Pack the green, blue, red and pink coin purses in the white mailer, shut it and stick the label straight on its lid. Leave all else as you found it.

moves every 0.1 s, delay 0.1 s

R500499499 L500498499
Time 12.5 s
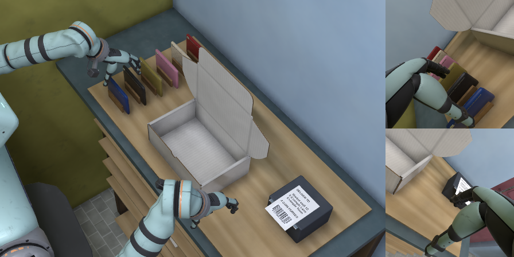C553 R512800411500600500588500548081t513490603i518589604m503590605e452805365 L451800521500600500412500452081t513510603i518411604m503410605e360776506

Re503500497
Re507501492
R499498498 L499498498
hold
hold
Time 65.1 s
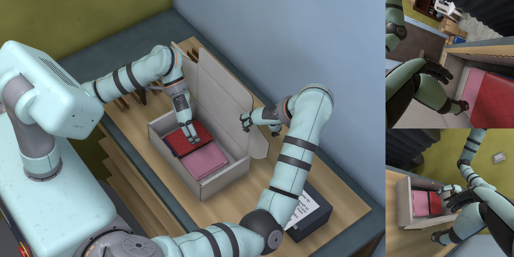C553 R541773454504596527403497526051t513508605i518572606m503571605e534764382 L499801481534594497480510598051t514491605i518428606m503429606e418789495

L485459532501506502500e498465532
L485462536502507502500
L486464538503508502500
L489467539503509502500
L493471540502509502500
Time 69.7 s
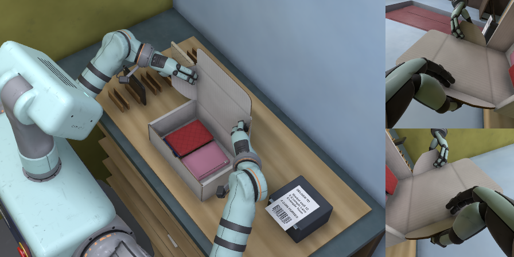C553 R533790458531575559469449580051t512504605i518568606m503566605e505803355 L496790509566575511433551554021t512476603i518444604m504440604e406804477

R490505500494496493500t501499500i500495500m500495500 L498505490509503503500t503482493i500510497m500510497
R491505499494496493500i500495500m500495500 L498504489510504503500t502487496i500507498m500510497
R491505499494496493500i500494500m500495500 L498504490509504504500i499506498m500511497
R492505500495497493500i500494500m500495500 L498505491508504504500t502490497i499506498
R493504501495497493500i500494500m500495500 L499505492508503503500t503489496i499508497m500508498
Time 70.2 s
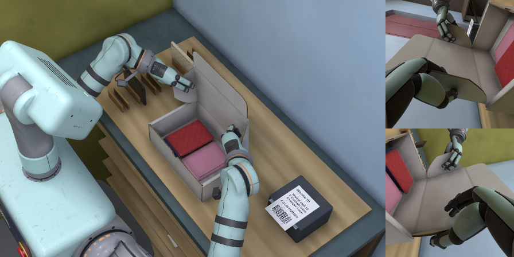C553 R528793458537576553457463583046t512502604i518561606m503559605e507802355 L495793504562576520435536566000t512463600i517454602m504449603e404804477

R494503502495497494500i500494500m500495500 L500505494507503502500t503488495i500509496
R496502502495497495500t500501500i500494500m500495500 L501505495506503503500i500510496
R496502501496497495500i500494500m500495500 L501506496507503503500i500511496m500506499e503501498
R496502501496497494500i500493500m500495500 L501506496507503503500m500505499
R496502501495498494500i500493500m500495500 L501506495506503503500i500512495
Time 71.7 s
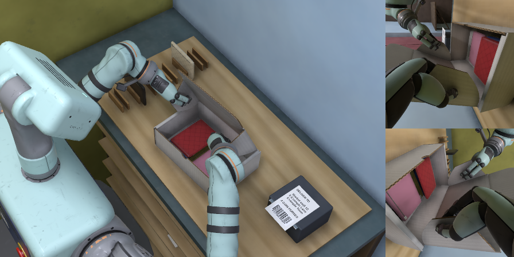C553 R524798459549575544442490581001t514522603i516533600m504537601e512799358 L494797499558574534441510580000t512464601i517454603m504454603e403804478

Rt501518494i498488494m501493499
Rt501521493i498488493 L502502500
Rt501522492m500497499
Rt502524492
hold
Lt502488495i500514493m500501500
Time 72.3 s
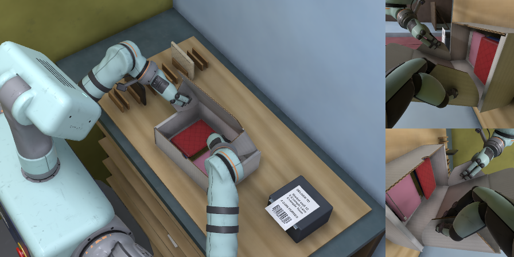C553 R523798459549575544442490581000t514522604i517532602m504532602e512799359 L495797499558574534441510580000t512464601i517454603m504454603e403804478

hold
hold
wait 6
Ri498488492 Lt502489496
hold
hold
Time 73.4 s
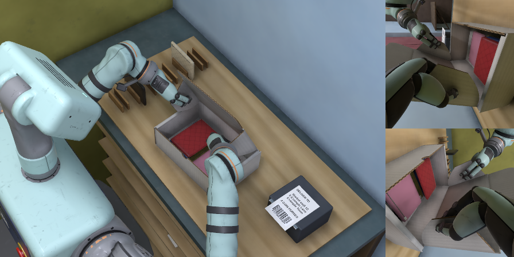C553 R523798459549575544442490581000t514522604i517532602m504532602e512799359 L495797499558574534441510580000t512464601i518454603m503454603e403804478

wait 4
Li499514492m500500501
hold
hold
Rt501512497i499493496m500498499 Lt501488496m500503498
Rt501500500i500499500m500499500
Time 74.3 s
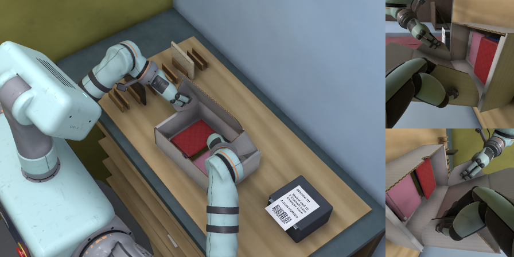C553 R523798459549575544442490581000t514522604i517532601m504532602e512799359 L495797499557574534441510580000t512465602i518455602m503454604e403804478

Rt500499500i500501500m500501500
Rt500499500i500502501m500502500
Rt500500499m500503500
Rt500499499i500503501m500504500 Lt502487495
Rt499497500i500511502m500512502
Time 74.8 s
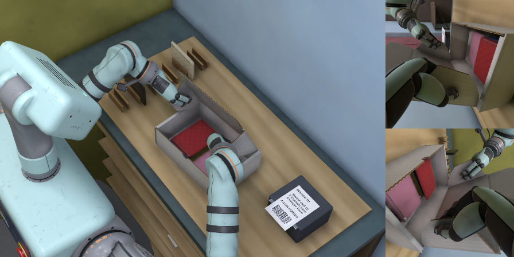C553 R523798459549575544442490581004t514518604i517535603m504534602e512799359 L495798499557575534441509580000t512465602i517455602m503454603e403804478

Rt499499500i501516502m500515502
Rt498501500m500513502
Rt498503500i501510501m499509502
Rt498504500m499505501
Rt498505500i500503501
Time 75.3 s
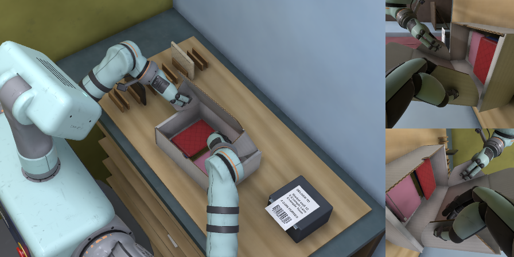C553 R524798459549575544442490581023t513515604i518551605m504551605e512799359 L495798499557575534441509580000t512465602i517455602m503454603e403804478

R501499498502499498500
R502500497503498496500t499505500
R502501495505496493500t499505500
R503503494508494490500
R504505494509494489500e494506479
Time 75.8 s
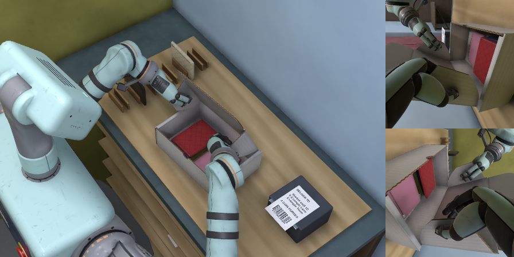C553 R525799458554566553437490577020t512520605i518553606m503552605e511801353 L495798499557575534441509580000t512465602i517455602m503454603e403804478

R505505495509496489500
R505505497508497490500
R505506499507498492500t501501500
R506506500505500494500t501500500
R505505500503500496500
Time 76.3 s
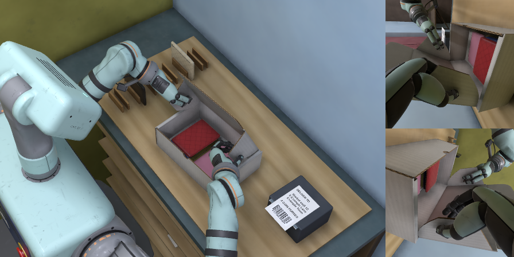C553 R528802457561548563432491572019t512520605i518553606m503552605e509802345 L495798499557575534441509580000t512465602i517455602m503454603e403804478

R504503500502500498500
R503503501t501500499
R502501501501500500500t501499499
hold
R500499499t501499500
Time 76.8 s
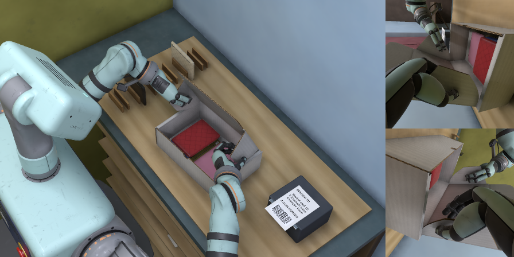C553 R529803458561546564431491572021t512519604i518553606m503552605e509802345 L495798499557575534441509580000t512465602i517455602m503454603e403804478

hold
hold
hold
Lt503485494i499515492m501504499
R501499499t501502500
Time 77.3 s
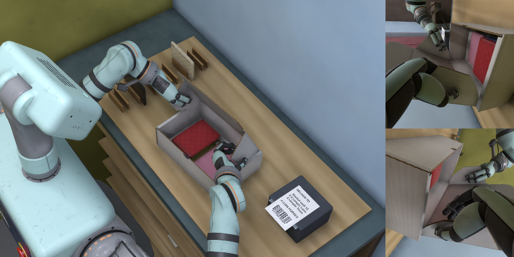C553 R529804458561546564431490572023t513517604i518553606m503552605e509802345 L495798499557575534441509580000t512465602i517456602m503454603e403804478

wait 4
Rt501502501
hold
hold
Rt500502500
Rt500504500i500494500m500496501
Rt500504499
R499499501501500499500i500494500m500495500
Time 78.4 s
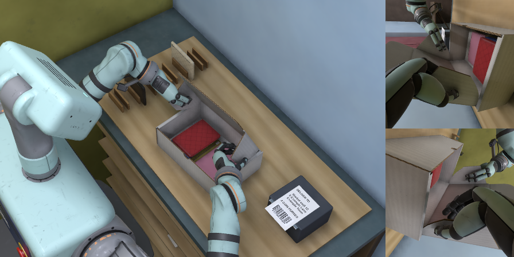C553 R530804458561546564431490572019t513519605i518551606m503551605e509802344 L495798499557575534441509580000t512466602i518456602m504455604e403804478

Ri500493499m500494499
Rm500494500
R500499500501500499500m500495500
R500499501t500508498i500497498m500500499
Rt501517495i499493496m501498497
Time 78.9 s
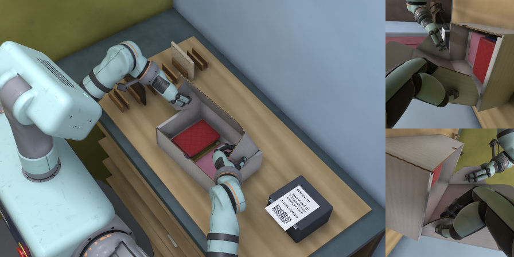C553 R530804458562544565431491572010t513520605i518543605m503543606e508803345 L495798499557575534441509580000t512466602i518456602m504455604e403804478

Rt502525491i499488493m501496496
Rt502524491i499488494m501495497
Ri499488494m500496498
Ri500486493m500496498
Rt502520492i499484493m500495499
